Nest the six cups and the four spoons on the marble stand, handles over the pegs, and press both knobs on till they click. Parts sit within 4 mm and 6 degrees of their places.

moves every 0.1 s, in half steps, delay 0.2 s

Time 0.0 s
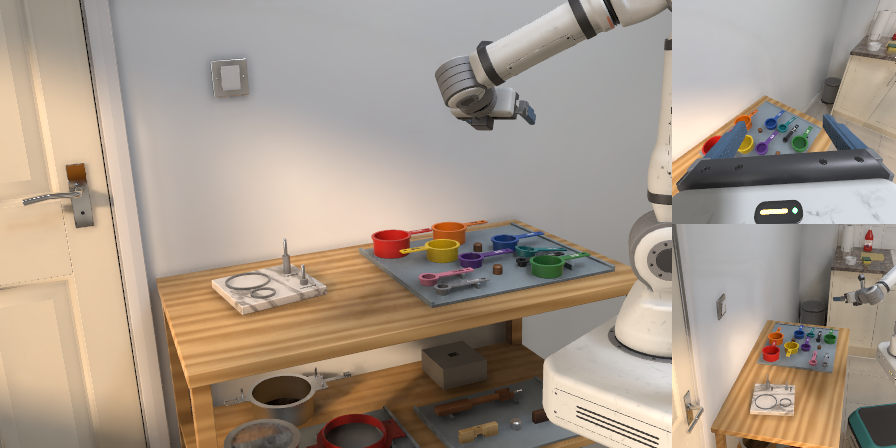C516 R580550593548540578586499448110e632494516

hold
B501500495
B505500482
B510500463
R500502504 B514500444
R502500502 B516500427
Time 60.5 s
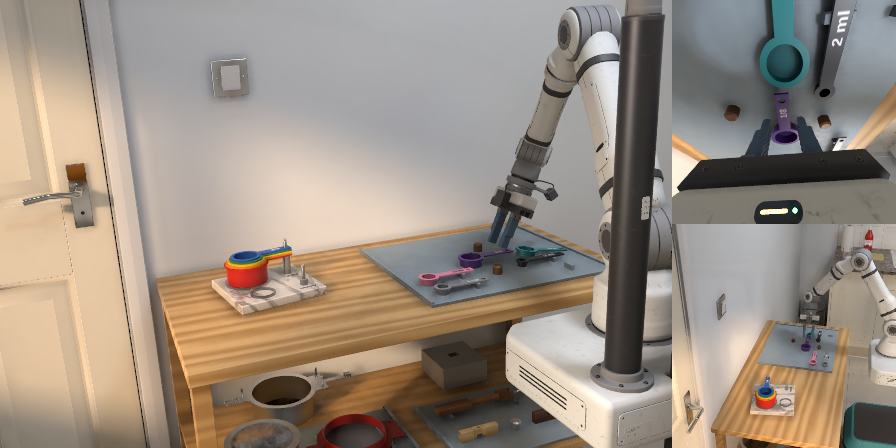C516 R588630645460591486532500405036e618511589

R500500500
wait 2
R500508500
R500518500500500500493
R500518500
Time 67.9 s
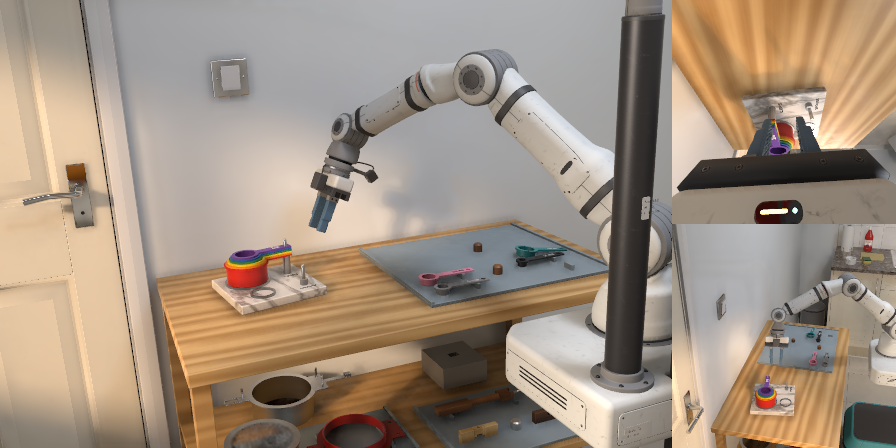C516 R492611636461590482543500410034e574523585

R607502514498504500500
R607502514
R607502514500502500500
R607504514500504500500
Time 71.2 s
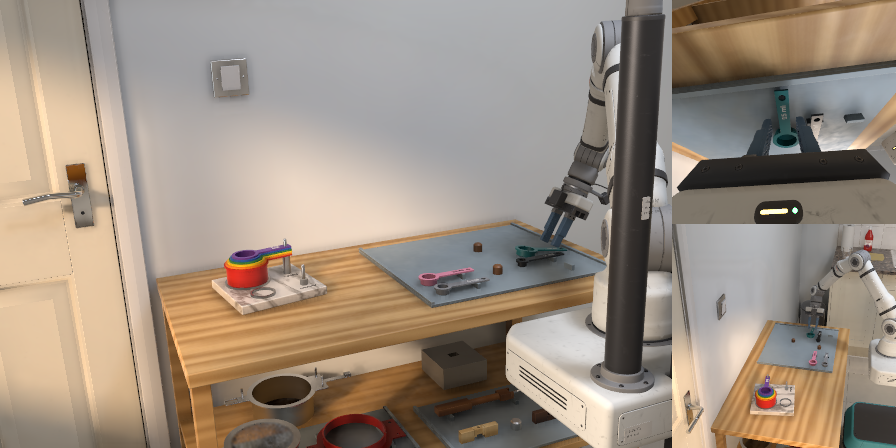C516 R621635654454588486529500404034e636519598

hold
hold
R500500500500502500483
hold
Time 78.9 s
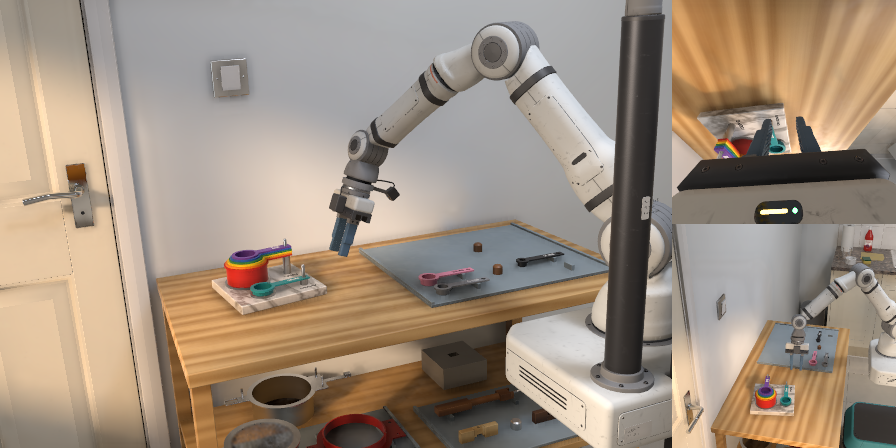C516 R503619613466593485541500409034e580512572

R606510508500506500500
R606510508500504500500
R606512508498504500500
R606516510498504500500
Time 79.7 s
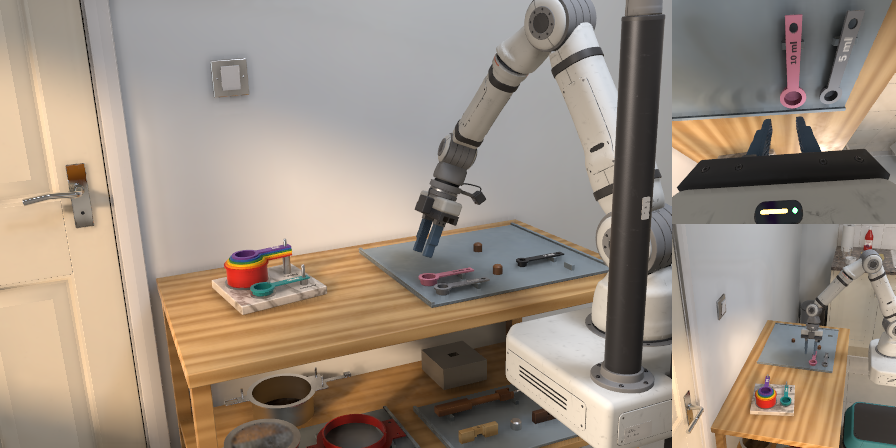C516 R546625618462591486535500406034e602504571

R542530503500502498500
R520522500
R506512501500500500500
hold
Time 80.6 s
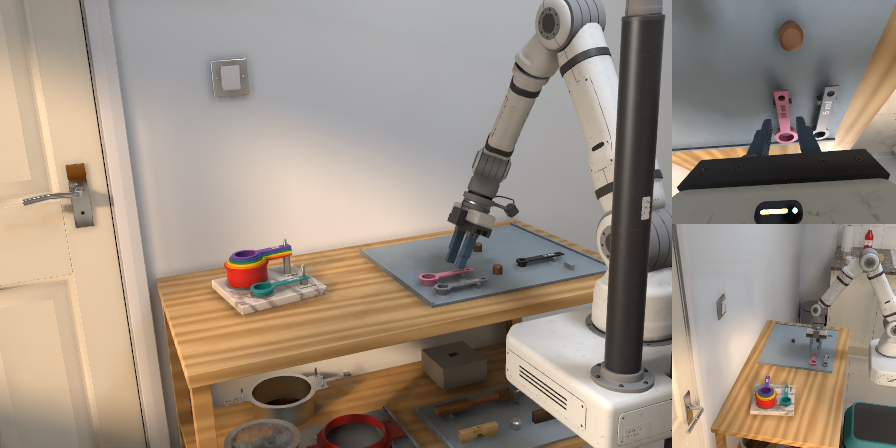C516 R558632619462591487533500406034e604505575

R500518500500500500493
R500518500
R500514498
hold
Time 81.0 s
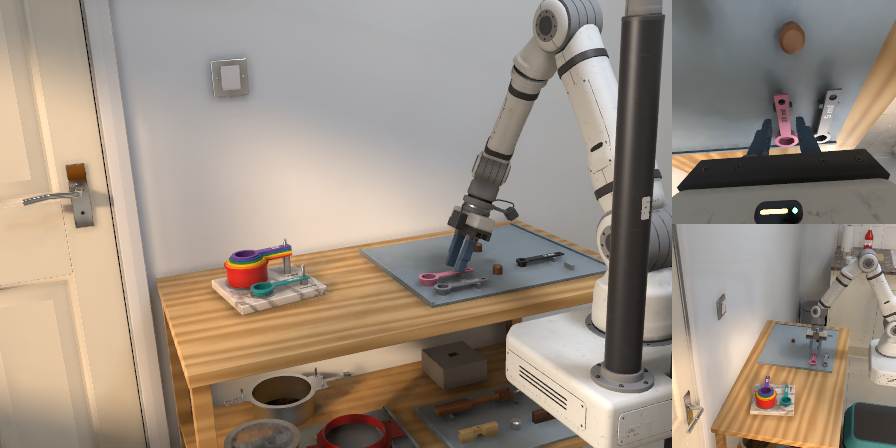C516 R558635619462591487533500406027e604506577

R500502500
hold
R500500500500500500482
hold
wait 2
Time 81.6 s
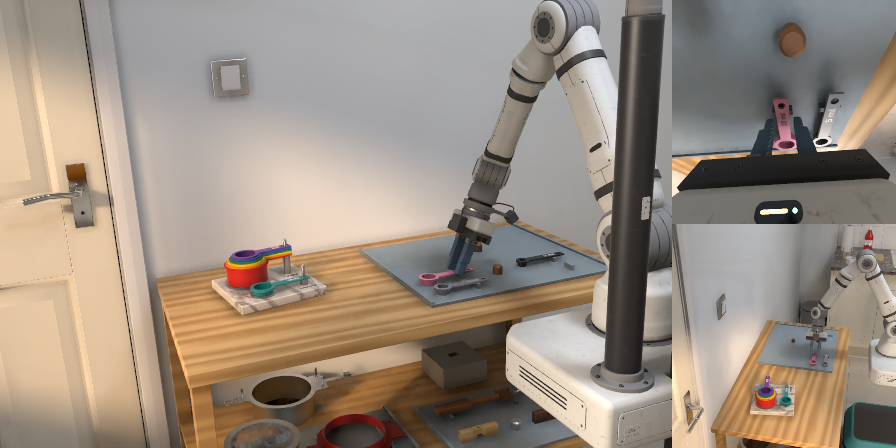C516 R558636619462591487533500405024e603507578

hold
hold
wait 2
R494478499
R484456500
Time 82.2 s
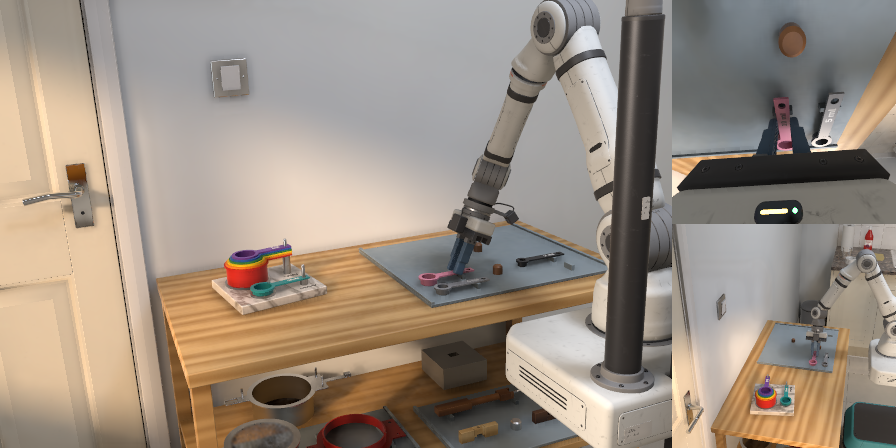C516 R558636619462591487533500405017e603507578

R458446497500498500500
R430452494
R410460494498496500500
R402468491500494500500
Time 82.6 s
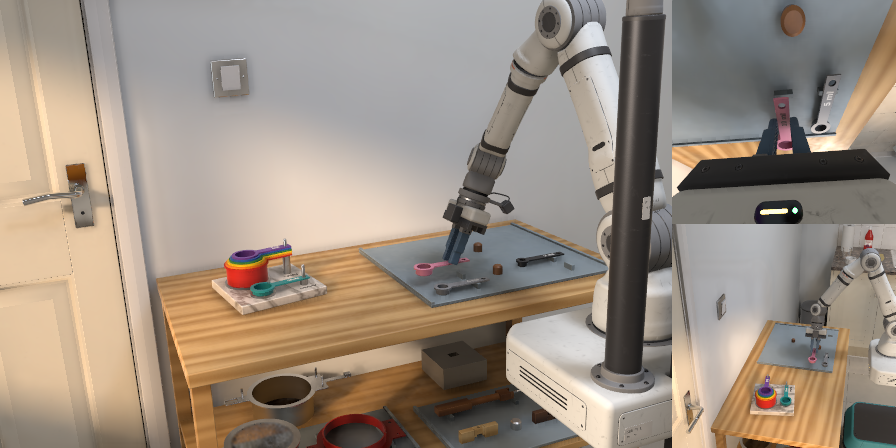C516 R552627618462592487533500406017e602504572

R398478492
R396482492500496502500
R396484492500494502500
R396486492500496502500
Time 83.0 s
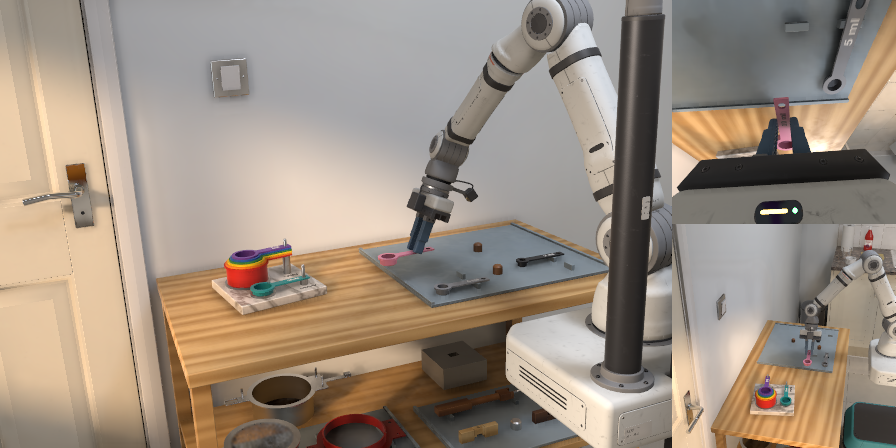C516 R531621616463592485536500407017e593506571

R396488490500496502500
R396490490500494500500
R394492492
R394494492500496502500
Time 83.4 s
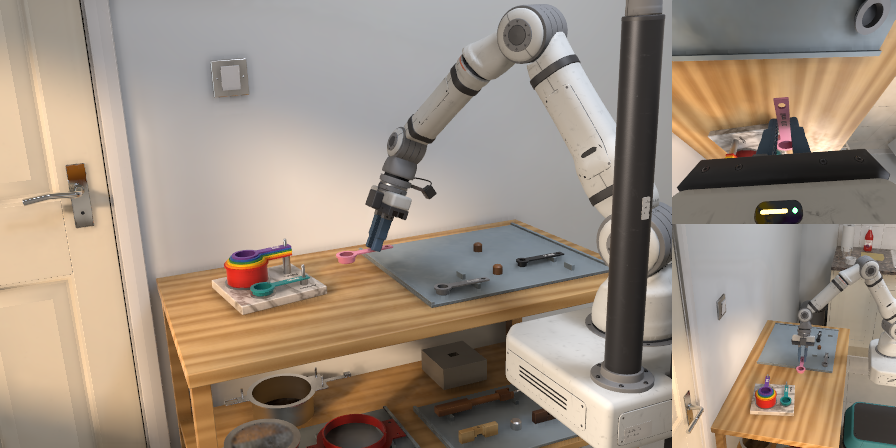C516 R505617614464592483541499409017e582511572

R396496492500494502500
R398498490500494502500
R404504491500496502500
R414510492
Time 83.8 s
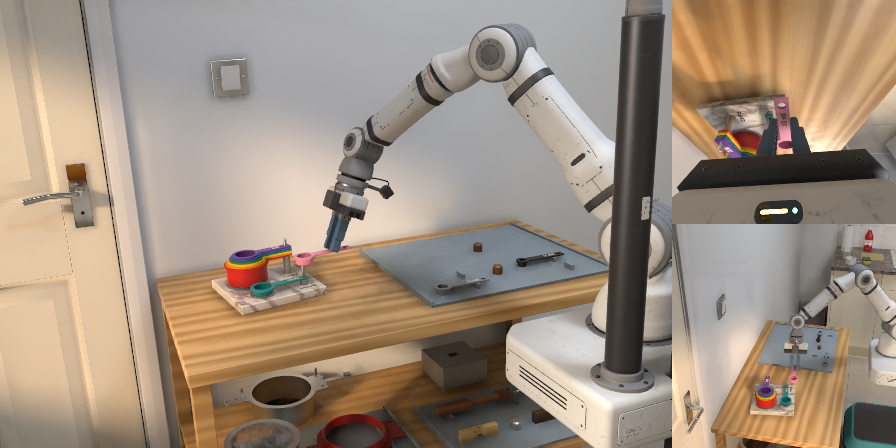C516 R485617612465592482544499410017e569520574

R436520495500498502500
R460526497
R482520500
R494510499
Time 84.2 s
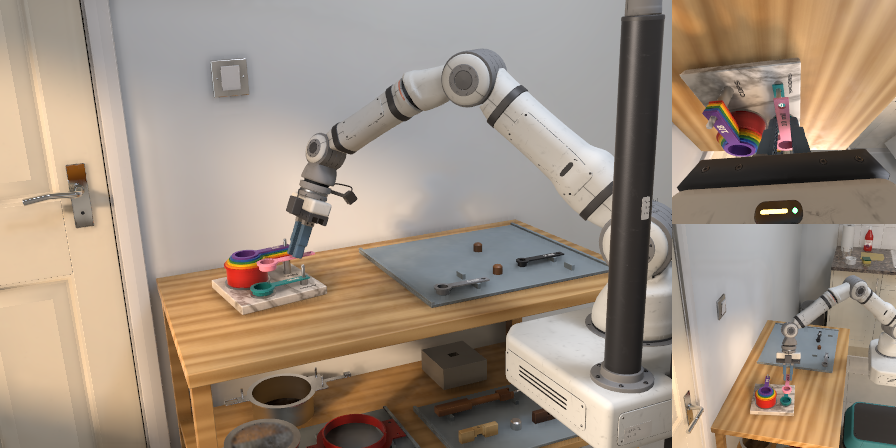C516 R469620610465592481546499411017e560529575

R500502500
hold
hold
R500500500
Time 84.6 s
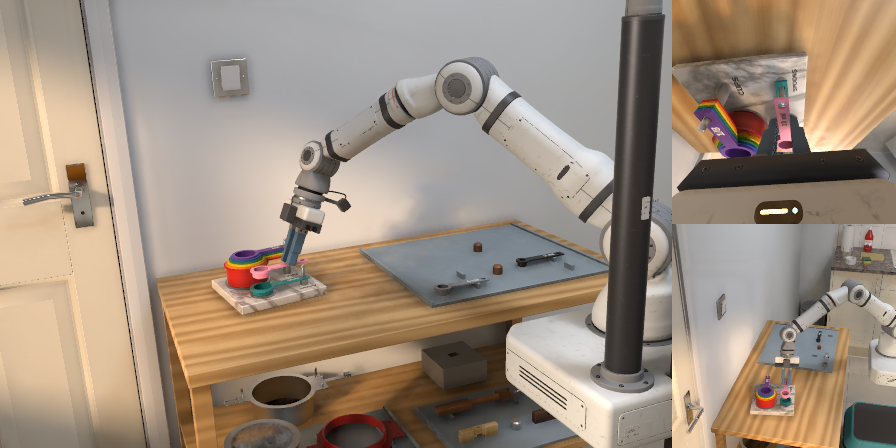C516 R467622610464591481546499411017e559530576

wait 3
R500504498500498500500
R500508498500496500500
R500510498
R500512500
R500518500
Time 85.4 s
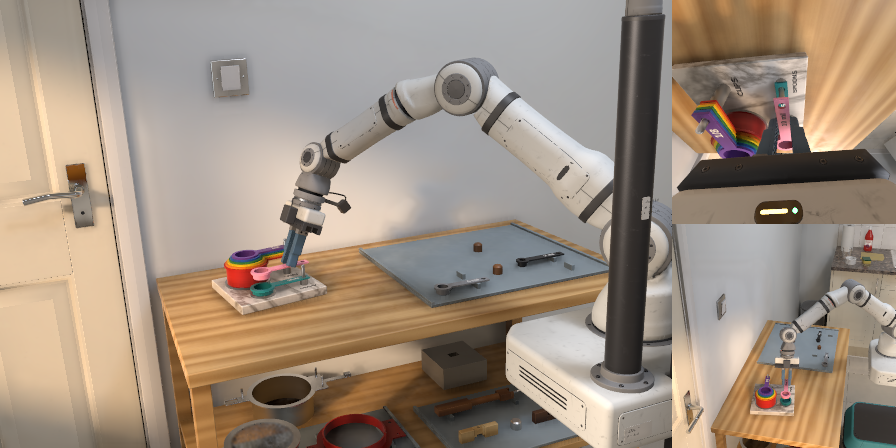C516 R467623610464591480547499412017e558531576

R500522500
R500522498
R500520498
R500516500
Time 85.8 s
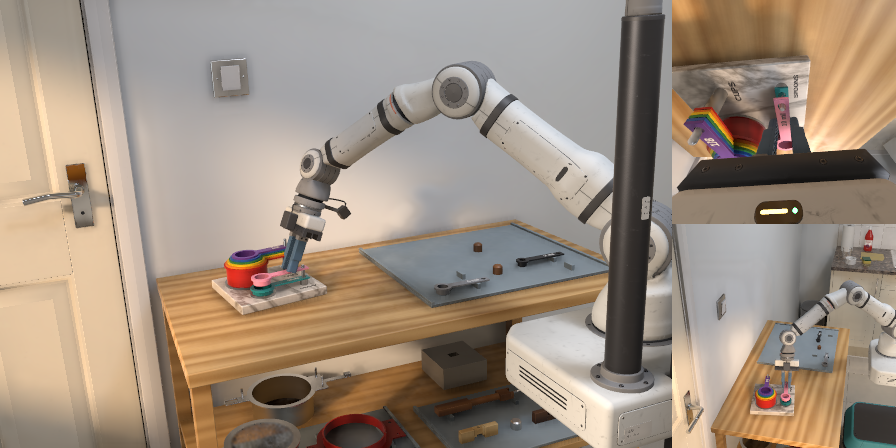C516 R467628610464591480547499412017e557533577

R502512500500500500512
hold
hold
hold
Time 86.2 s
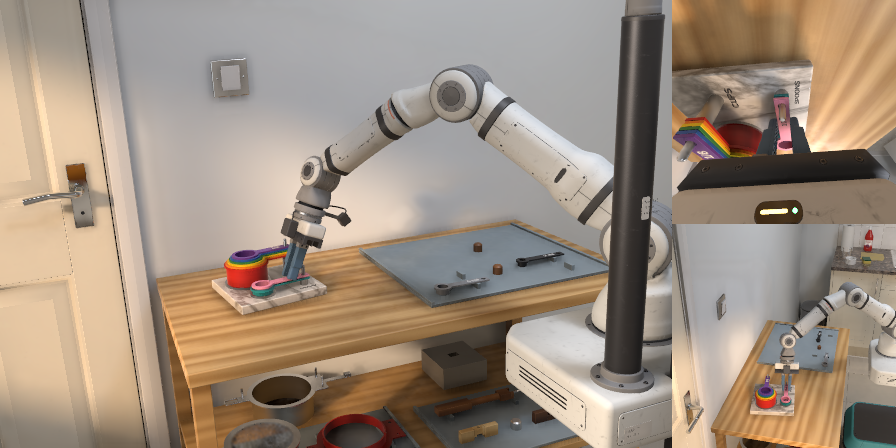C516 R467631610464591480547499412024e556534577

R500496500
R504476500
R512454499500500500505
R545448497500502500500
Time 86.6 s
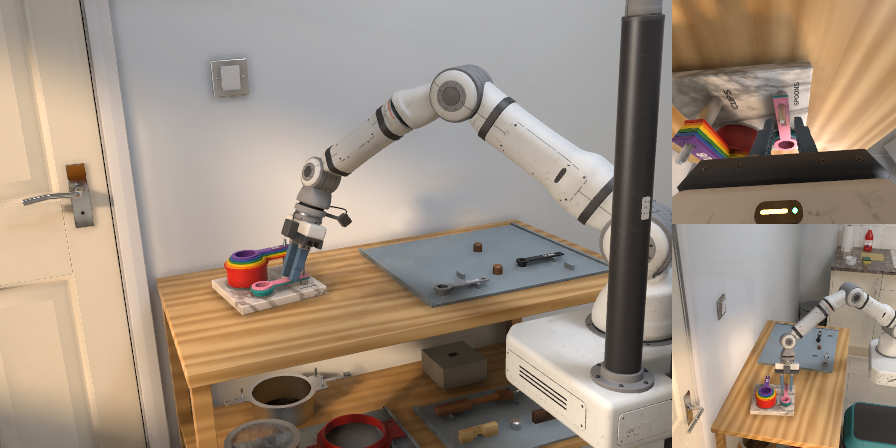C516 R467630610464591480547499412029e557533577

R575456495500504498500
R597470493500504498500
R606484490500504500500
R610494490500506500500
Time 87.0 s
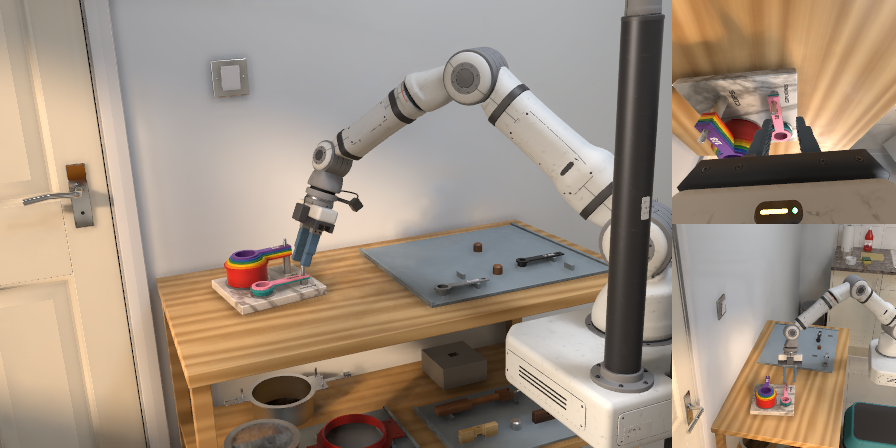C516 R479620609464592481545499411034e568521573

R612500491500506498500
R610504490500504498500
R610506492500504498500
R610508492500506498500
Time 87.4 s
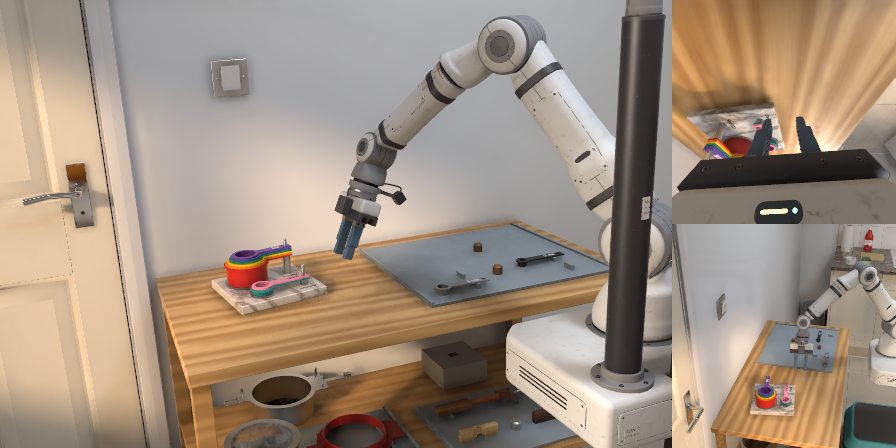C516 R503619607463592483542500409034e583510569

R610510490
R610512490500504498500
R610514492500506498500
R610516492500506498500
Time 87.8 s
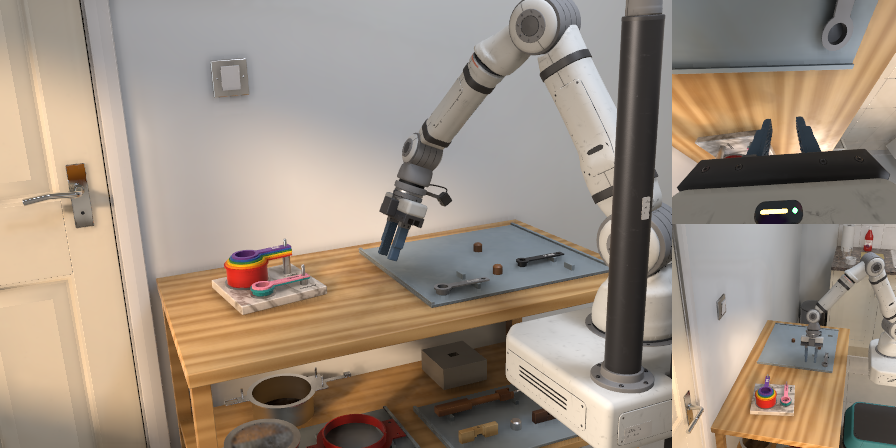C516 R527621606463592485538500408034e595503565

R608518492500504498500
R602520492500504498500
R591524492500504498500
R569528496
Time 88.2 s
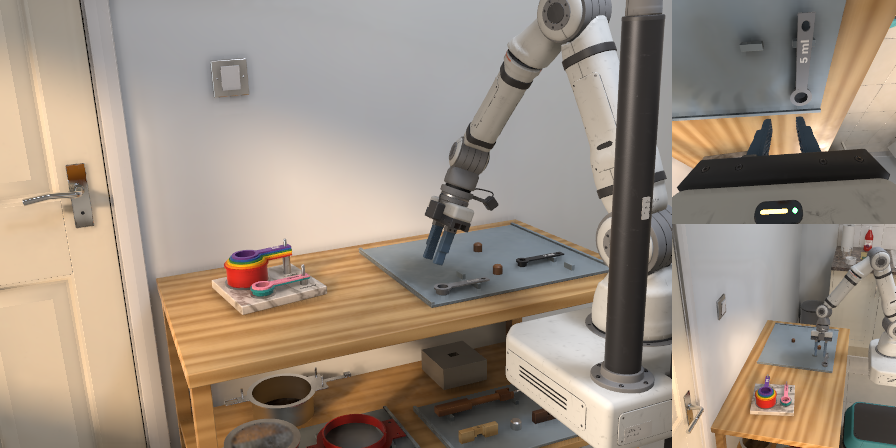C516 R550625604463592487535500406034e606500563

R545530497500502500500
R522524499
R508514501
hold
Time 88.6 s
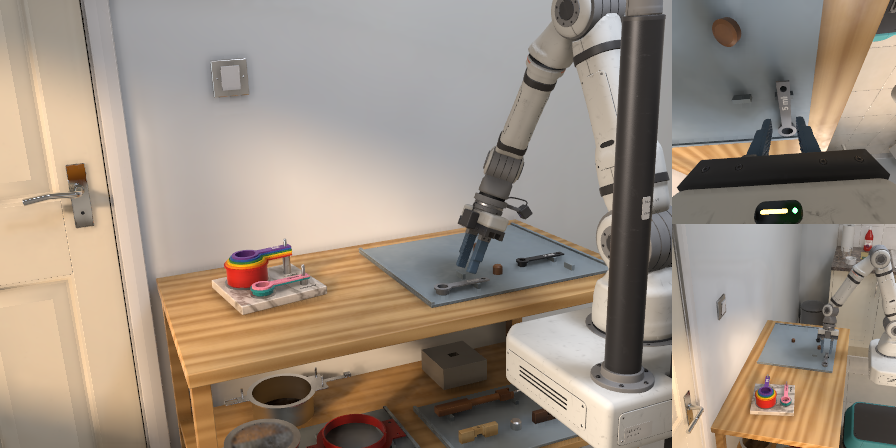C516 R564631603462592487532500405034e608500565

hold
hold
hold
hold
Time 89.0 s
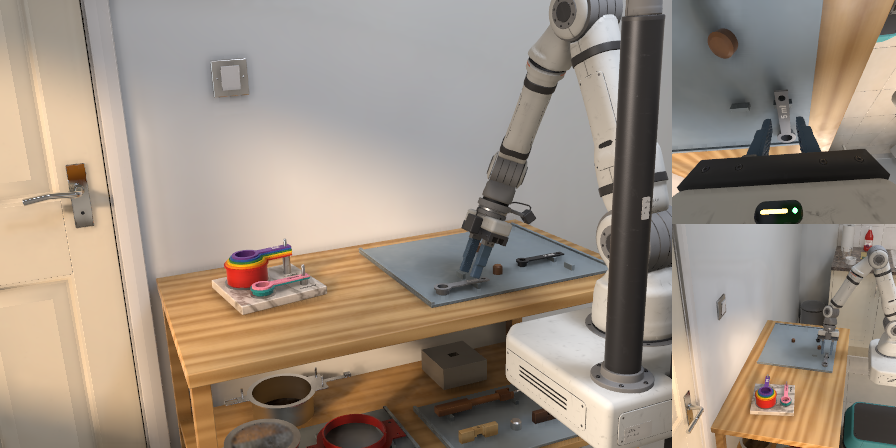C516 R564632603463592487532500405034e608500566

R500510498
R500520498498500498493
R500520500
R500514500500500500500
hold
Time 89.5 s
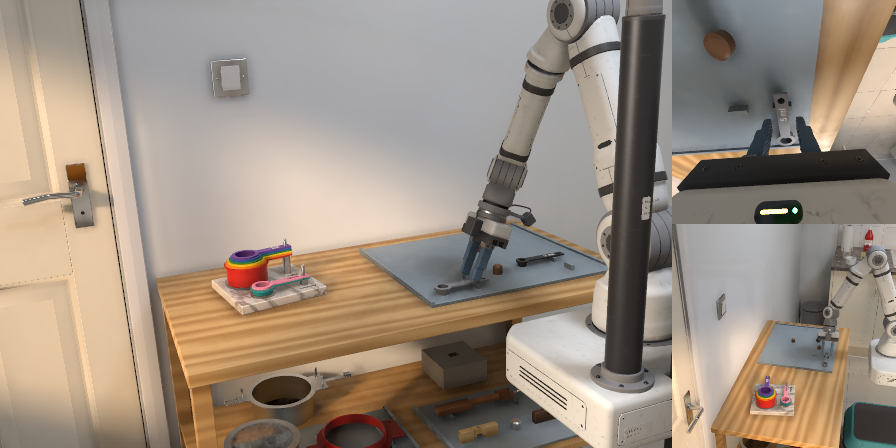C516 R564635603464592487533499405034e606502569

hold
hold
R500500500500500500483
hold
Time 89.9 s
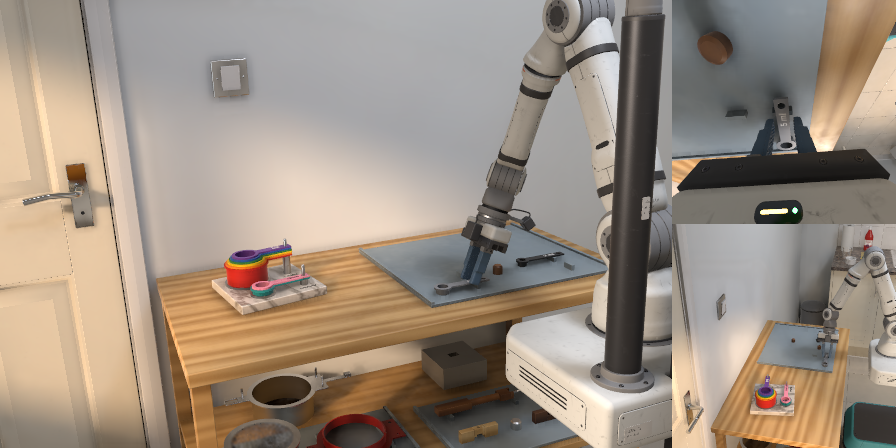C516 R564636603463592487533500405027e606502569

hold
hold
R500500500500500500493
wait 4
R490478501
R475458503
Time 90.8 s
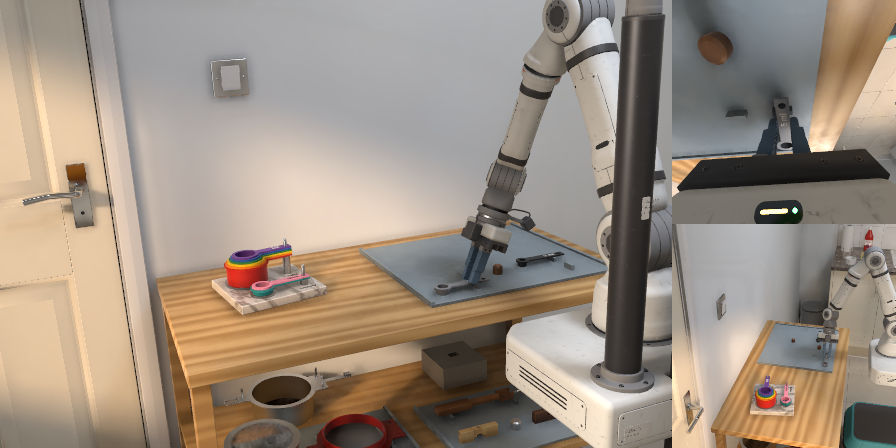C516 R564636603463592487533500405017e606502569

R449454504500498500500
R423460507500496500500
R403468507500496500500
R396474508500496502500
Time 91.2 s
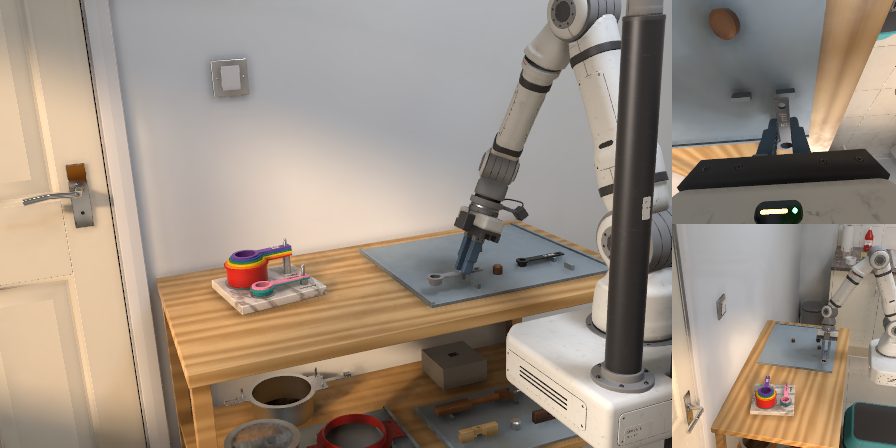C516 R556628604464592487533500406017e605500564

R394480508500496502500
R392484508500494502500
R392486508
R392488510500496502500
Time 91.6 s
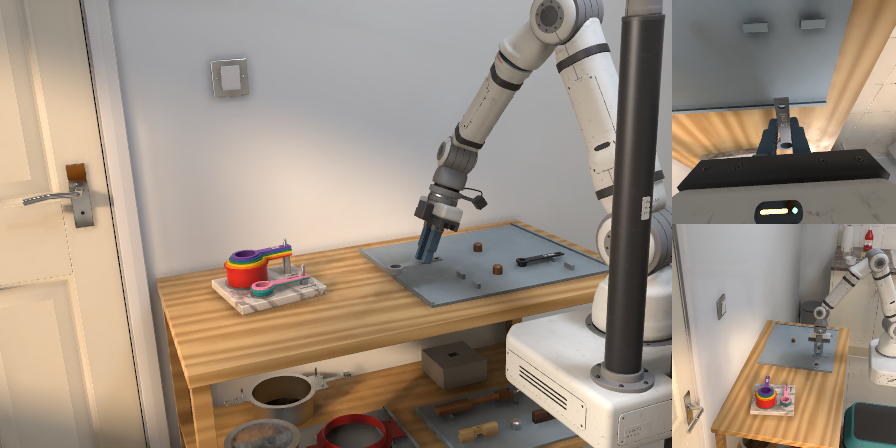C516 R534623605464592485537500407017e595503565

R392490510500494502500
R392492508
R392492508500496502500
R392492508500496502500
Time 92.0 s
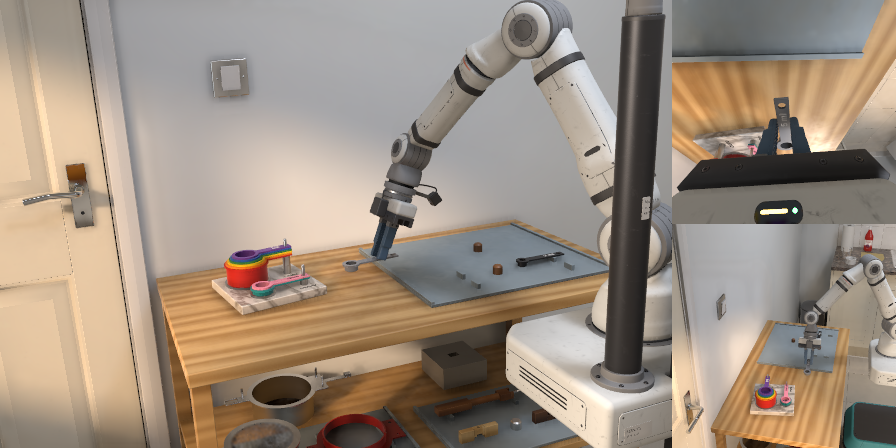C516 R510620607465592484541499409017e583510569

R394494510500496500500
R394496510500496500500
R400500509500496502500
R411504508502496502500
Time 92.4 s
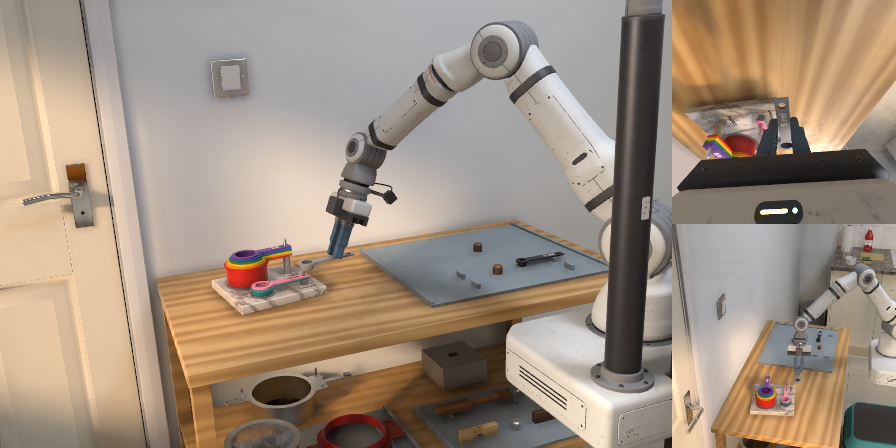C516 R487619609466592482543499410017e569520572

R431510506502496502500
R451516502
R475514503
R492510501
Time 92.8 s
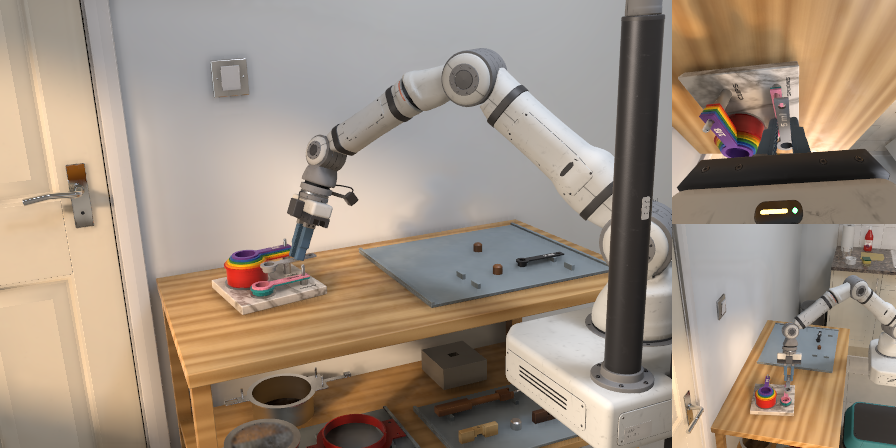C516 R469620610466592482546499411017e559530575

hold
hold
hold
R502500500
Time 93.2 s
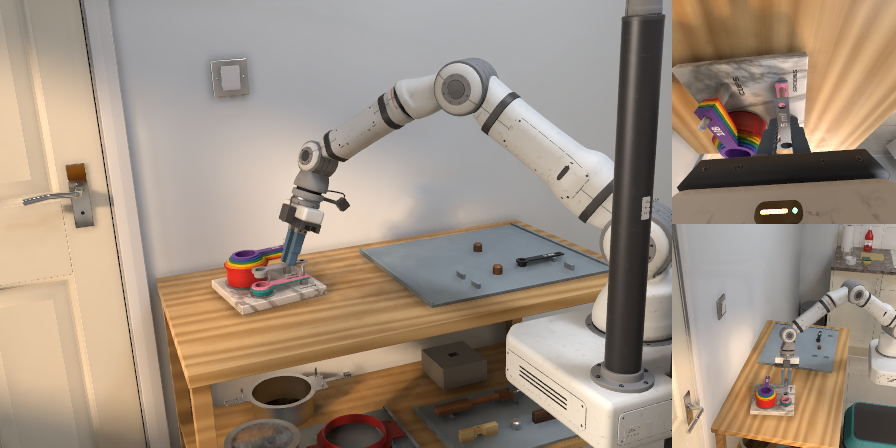C516 R467622610465592482546500411017e558531575

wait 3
R500502498498498500500
R500506498
R500510500
R502514500
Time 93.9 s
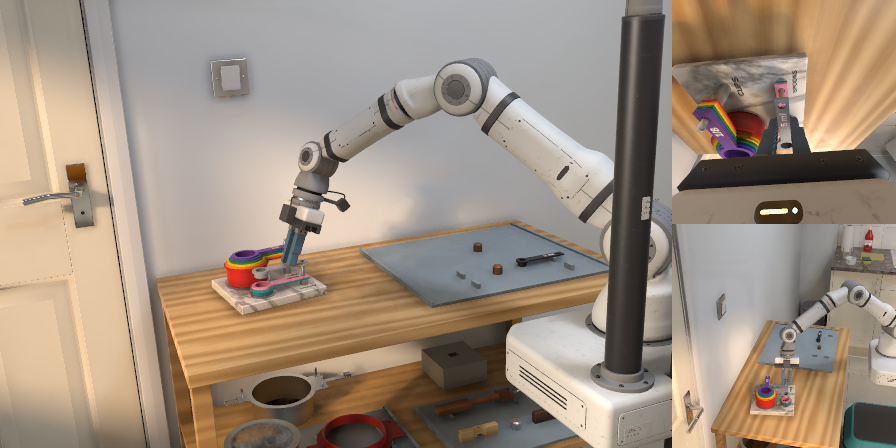C516 R467623610466592481547499412017e558531576

R502524500500500498500
R500530500
R500524498
R500512498500500500512
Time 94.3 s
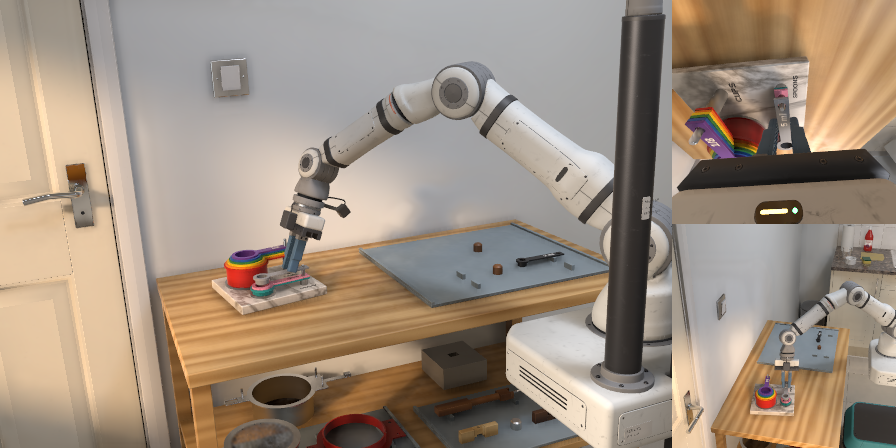C516 R467628610467592481547499412017e557533577

R500504500
hold
hold
R502496500
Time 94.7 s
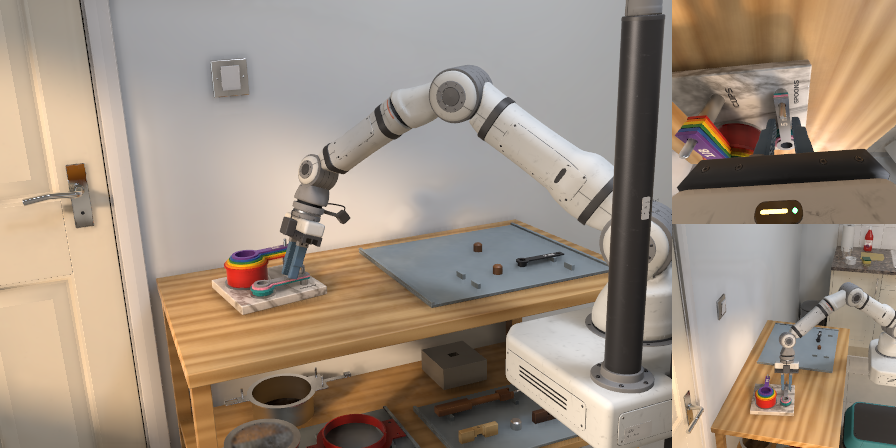C516 R467630610467592481547499412029e556534577

R506478501
R514458502500500500505
R541452507
R573460514500502500500
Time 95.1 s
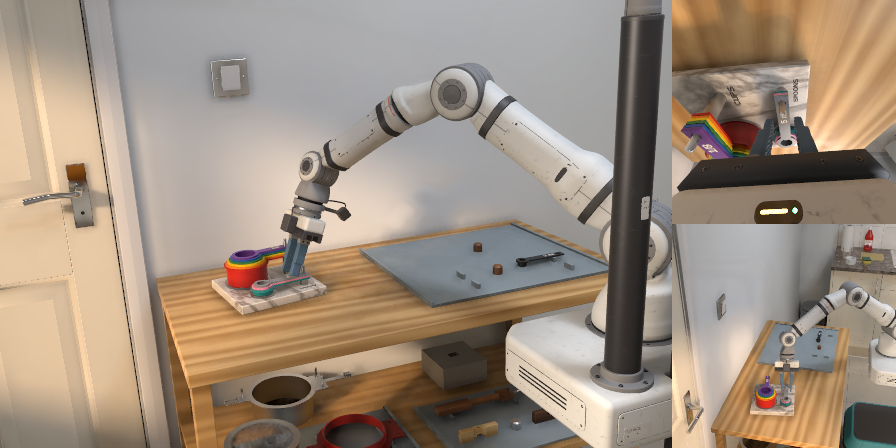C516 R469625610466592481547499412034e558531576

R592472519500504502500
R601482518
R603490518500502500500
R603494518500504498500
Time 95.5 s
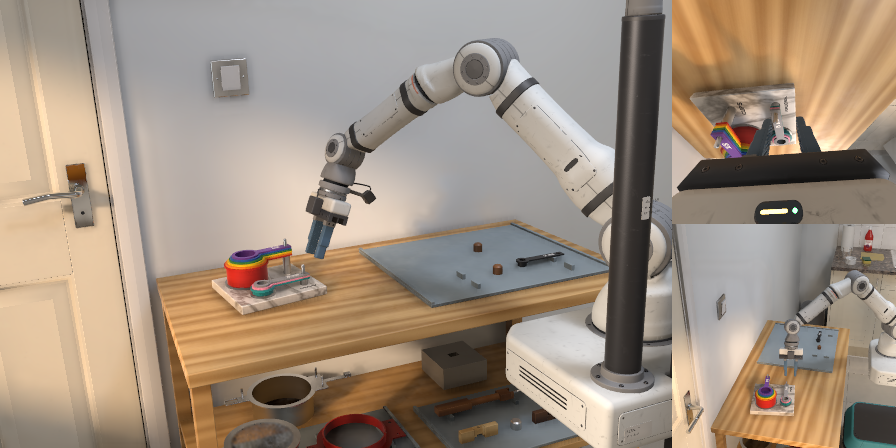C516 R490618614465592482545499411034e571520575

R603496518
R604498520500502500500
R604500520498502500500
R605502518498504500500
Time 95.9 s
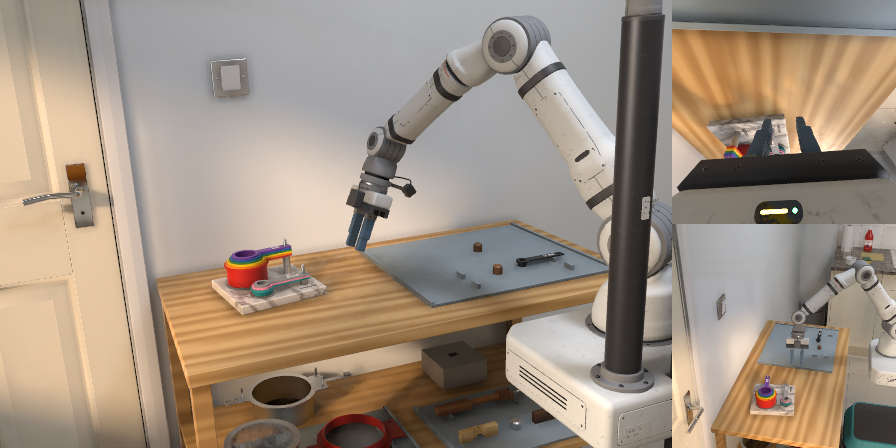C516 R510618618464592483543500410034e584512574

R603504518
R605504518500502498500
R604504520500504498500
R602506520
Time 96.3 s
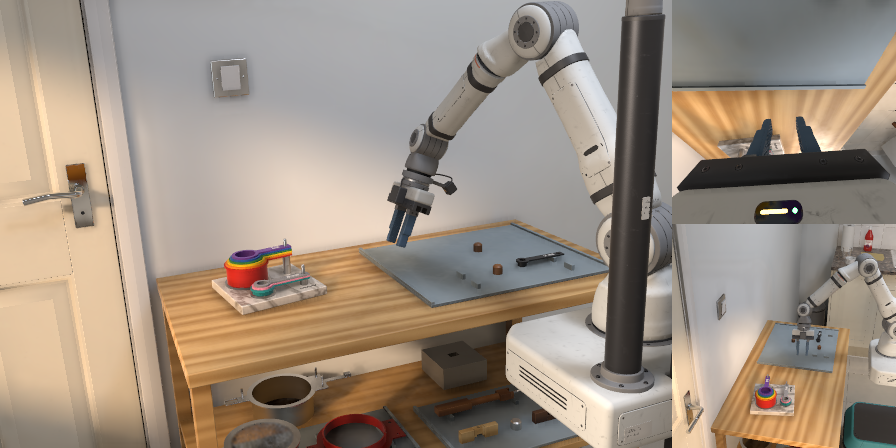C516 R532619623464592483541499409034e595507574

R602506520500502500500
R605508518500502500500
R605508518500504498500
R602508520500504498500
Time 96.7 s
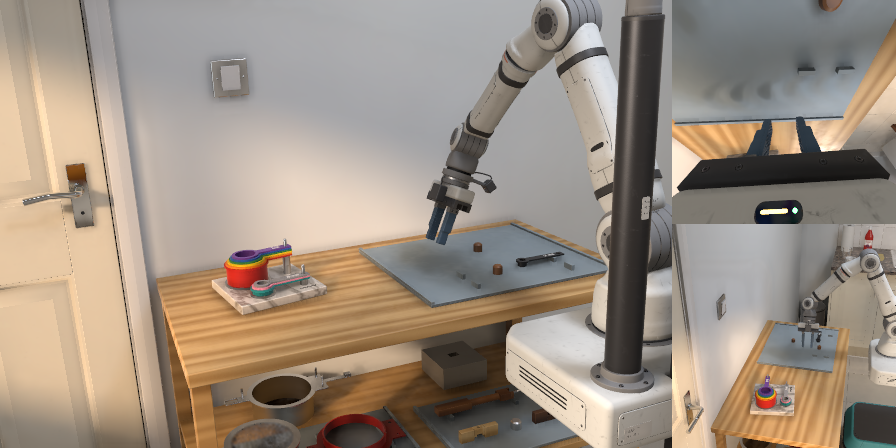C516 R555620627463591484539499408034e605504574

R602508520
R604510520500502500500
R605512518500504500500
R604512520
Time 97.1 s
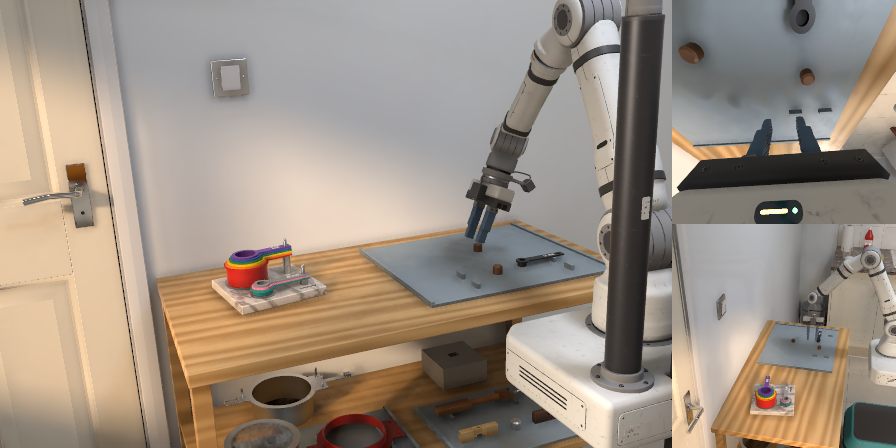C516 R580622632462591485536500407034e614504576

R602514520500502498500
R600516520500504498500
R594520519
R585522516500502498500
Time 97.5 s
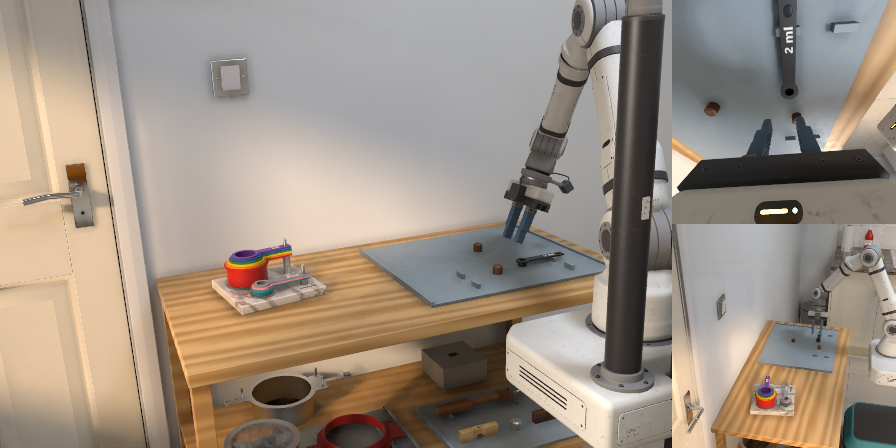C516 R600625636462591486534500406034e623505580

R565526511500502500500
R543528509
R522522504
R506512503
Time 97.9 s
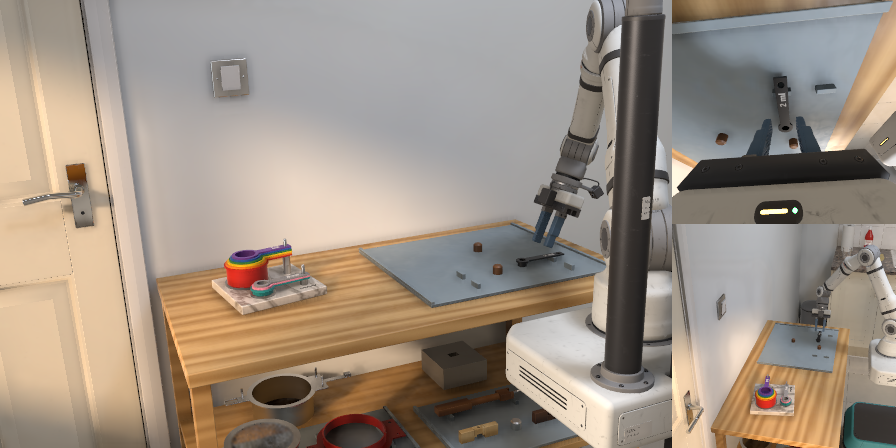C516 R614630638461591486533500406034e630508585

R500504500
R498502500
hold
hold
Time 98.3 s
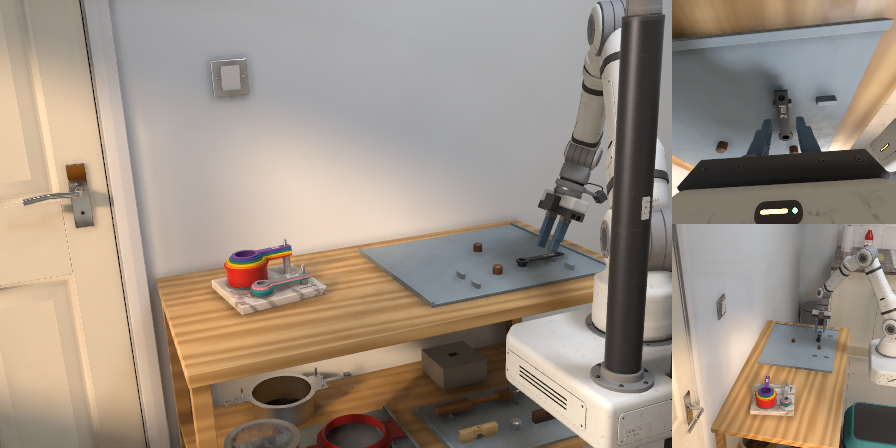C516 R615632639462591487533500406034e630509586

hold
R500510500
R500518500500502498493
R500518500
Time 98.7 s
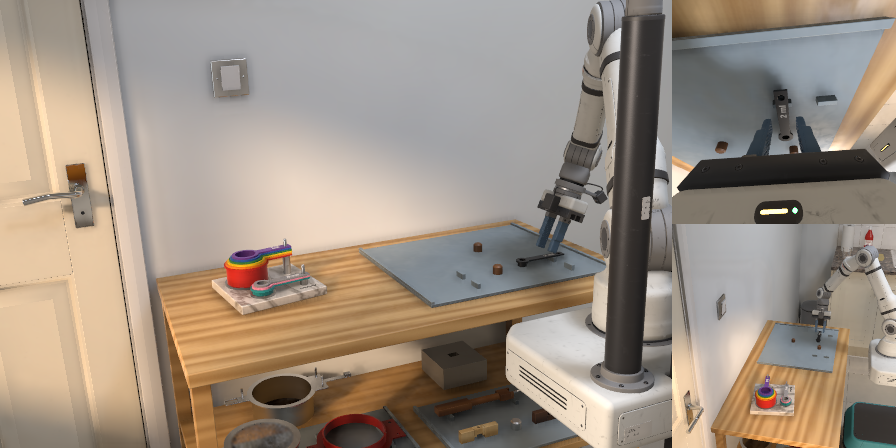C516 R615634639462591487533500405034e630509587

R500512500
R500508500
hold
hold
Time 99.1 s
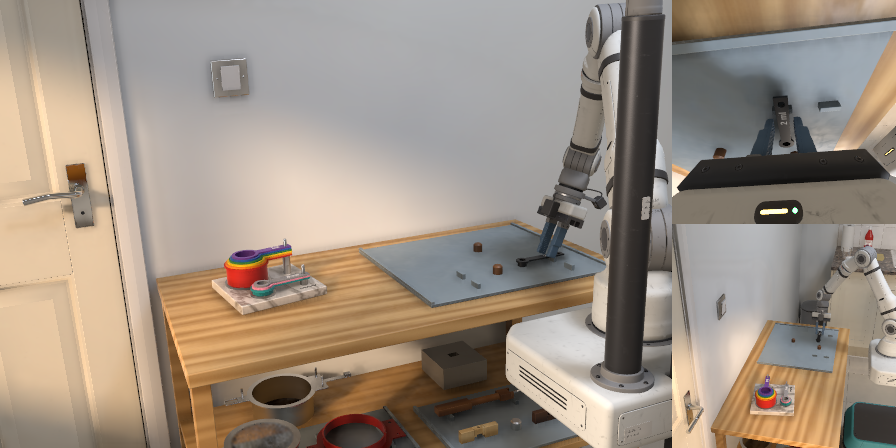C516 R615636639462592487532500405027e630511589

R500498500502500500482
hold
R500500500500500500500
hold
